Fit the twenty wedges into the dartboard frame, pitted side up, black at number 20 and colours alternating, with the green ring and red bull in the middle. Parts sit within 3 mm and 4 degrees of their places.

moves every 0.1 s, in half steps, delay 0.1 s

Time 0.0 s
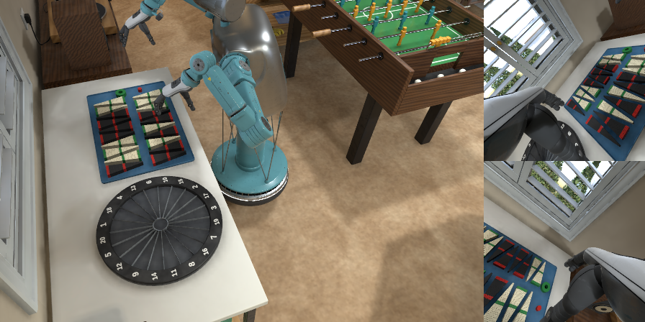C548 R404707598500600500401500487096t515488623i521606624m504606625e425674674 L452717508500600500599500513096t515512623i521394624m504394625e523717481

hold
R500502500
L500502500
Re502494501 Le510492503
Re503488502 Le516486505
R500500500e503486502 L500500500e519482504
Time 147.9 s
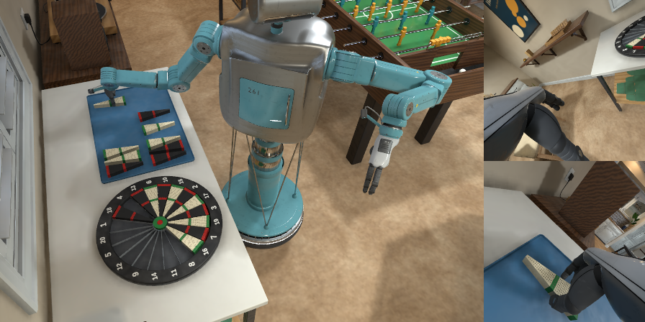C548 R364778592500600500466500594022t515521624i515573626m507543574e445737579 L609717436500600500532500595096t515512623i521394624m504394625e669686507

Rt500504500i500494500
Rt499500500
Rt500503500i501495499
Rt500507499i501492498m500500497
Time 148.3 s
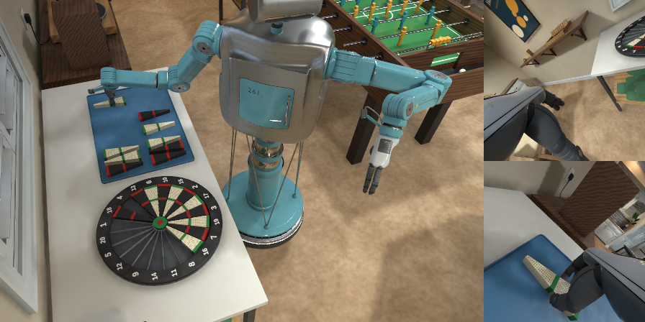C548 R364778592500600500466500594018t515523624i515569626m507543574e445737579 L609717436500600500532500595096t515512623i521394624m504394625e669686507

Rt501509498i501491497
Rt501511498i501490498m500500497
Rm500500497
Rm500500497
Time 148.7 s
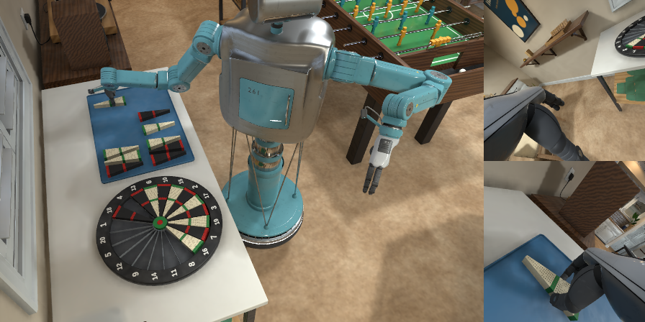C548 R364779592500600500466500594016t515524624i515567625m507543571e445737579 L609717436500600500532500595096t515512623i521394624m504394625e669686507

R500498500m500500497
R500486500
R500470497m500500497
R505442486500494500500
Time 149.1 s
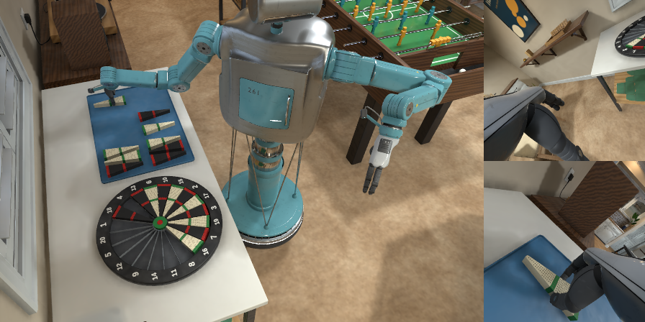C548 R364777592500600500466500594016t516524624i515568626m507543567e445737579 L609717436500600500532500595096t515512623i521394624m504394625e669686507

R513426469500486500500m500500497
R525434432500470500500e513502512
R540456395501454498500
R547472376501446498500m500501499
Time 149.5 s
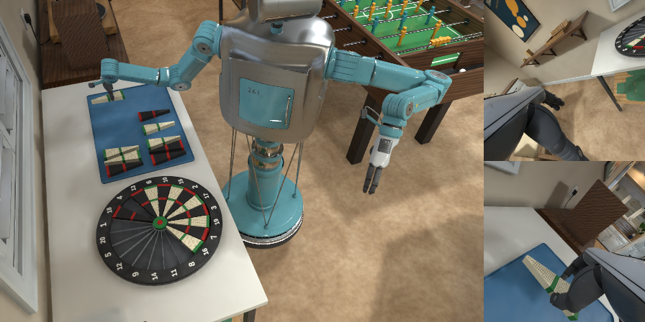C548 R367763581499600500452500588016t516524624i515568626m507543564e446737581 L609717436500600500532500595096t515512623i521394624m504394625e669686507

R549480372498446499500
R548482371498444499500
R549486370498444499500e504506491
R549488370500444497500
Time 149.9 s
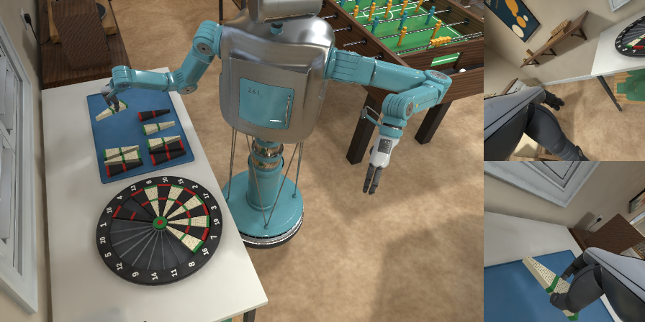C548 R377759555499600500421499562017t516524624i515568626m507544563e451740580 L609717436500600500532500595096t515512623i521394624m504394625e669686507

R548490371500444497500
R548492371498444499500
R549494370498444499500
R549498370498444499500e479498467
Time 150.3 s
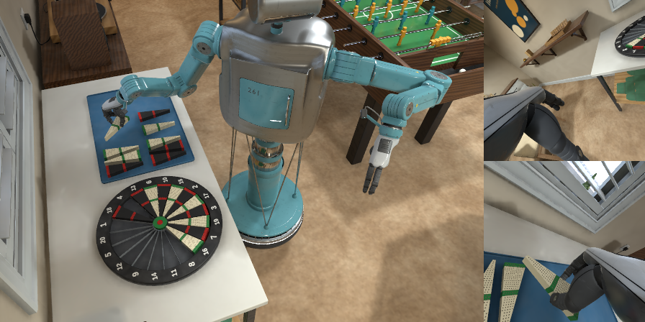C548 R387757528500600501403500526017t516524624i515568626m507544563e450741576 L609717436500600500532500595096t515512623i521394624m504394625e669686507

R547502368498444499500
R548504371498444499500
R549508370498442499500
R549510370498442499500
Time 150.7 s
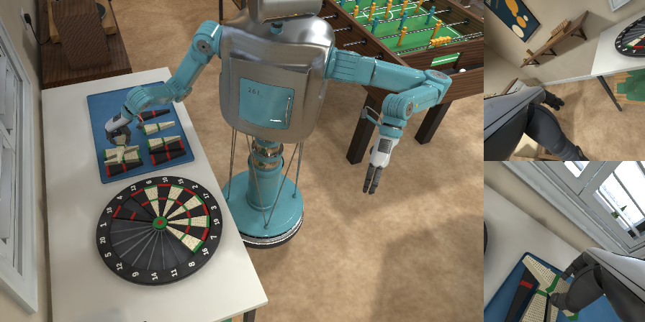C548 R397757501500600501401500486017t516524624i515568626m507544563e445740567 L609717436500600500532500595096t515512623i521394624m504394625e669686507

R547512368498444499500
R547514368497444500500
R549518370497444500500
R548520371498444499500
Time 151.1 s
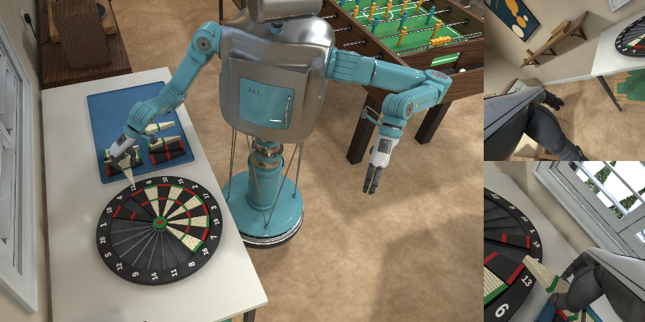C548 R407760473499600501415500448017t516524624i515568626m507544563e441740554 L609717436500600500532500595096t515512623i521394624m504394625e669686507

R547520373497446498500
R541524386497452498500
R534528406497460500500
R520532443497474500500
